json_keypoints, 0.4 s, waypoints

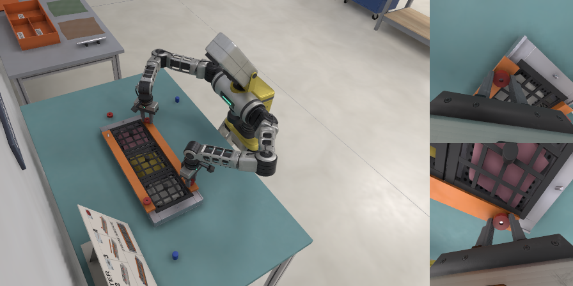R 435 -222 70, 0 0 -100, 64 -77 0, 32. L 434 225 70, 0 0 -100, 91 42 0, 32. Base. Camera 913 960 1267, -43 -54 -73, -84 54 9
{"right": {"points": [435.2, -221.9, 190.1, 418.4, -201.5, 70.2, 451.8, -241.6, 70.0]}, "left": {"points": [433.9, 225.2, 190.0, 457.3, 236.2, 70.0, 409.9, 214.1, 70.1]}, "base": [0.0, 0.0, 0.000]}

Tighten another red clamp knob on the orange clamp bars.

{"right": {"points": [435.9, -221.2, 191.0, 439.8, -201.6, 71.0, 432.3, -241.0, 71.0]}, "left": {"points": [433.8, 225.0, 190.1, 451.7, 216.4, 70.1, 415.5, 233.9, 70.1]}}
